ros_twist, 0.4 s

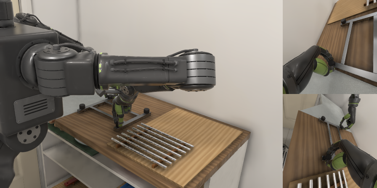R 380 -79 34, 0 0 -100, 52 85 0, 19, tips 15 30 124, 24 63 125, 7 64 126, -10 42 56, -22 42 51. L 552 152 32, -1 0 -100, -67 74 1, 19, tips 16 -30 124, 24 -63 126, 6 -64 125, -10 -43 56, -22 -42 51. Base. Camera -285 -731 524, 72 59 -37, 65 -76 4

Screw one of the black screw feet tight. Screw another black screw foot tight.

right_twist: {linear: {x: 0.000, y: 0.001, z: 0.000}, angular: {x: 0.00, y: 0.00, z: -1.41}}
right_gripper: {position: 0.004}
right_thumb: {thumb_x: -0.001, thumb_y: -0.005, thumb_z: 0.001}
right_index: {index_x: 0.000, index_y: 0.000, index_z: 0.000}
right_middle: {middle_x: 0.000, middle_y: 0.000, middle_z: 0.000}
right_ring: {ring_x: 0.000, ring_y: 0.000, ring_z: 0.000}
right_little: {little_x: 0.000, little_y: 0.000, little_z: 0.000}
left_twist: {linear: {x: 0.001, y: -0.001, z: 0.000}, angular: {x: 0.00, y: -0.01, z: -0.93}}
left_gripper: {position: 0.003}
left_thumb: {thumb_x: -0.001, thumb_y: 0.007, thumb_z: 0.002}
left_index: {index_x: 0.001, index_y: -0.002, index_z: 0.000}
left_middle: {middle_x: 0.001, middle_y: 0.000, middle_z: 0.000}
left_ring: {ring_x: 0.000, ring_y: 0.000, ring_z: 0.000}
left_little: {little_x: 0.000, little_y: 0.000, little_z: 0.000}
cmd_vel: {linear: {x: 0.000, y: 0.000}, angular: {z: 0.000}}
